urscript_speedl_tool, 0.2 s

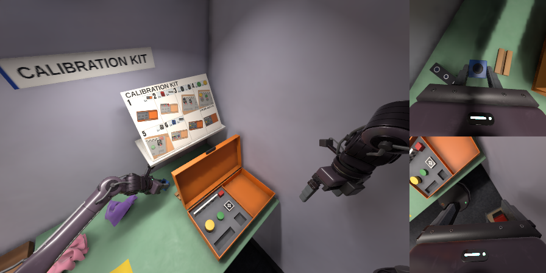R 370 418 221, 0 100 0, 99 0 15, 110. L -225 658 410, 32 79 52, 86 0 -52, 41. Base. Head -9 39. Camera 741, 0 63 78, 100 0 0

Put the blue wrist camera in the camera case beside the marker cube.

speedl(in_tool([0.000, 0.000, 0.000, 0.00, 0.00, 0.00]), a=5) # right
rq_move(0) # right
speedl(in_tool([-0.056, 0.075, -0.100, 0.05, 0.08, -0.04]), a=5) # left
rq_move(183) # left
set_base([0.000, 0.000, 0.00])
set_head([0.00, 0.00])
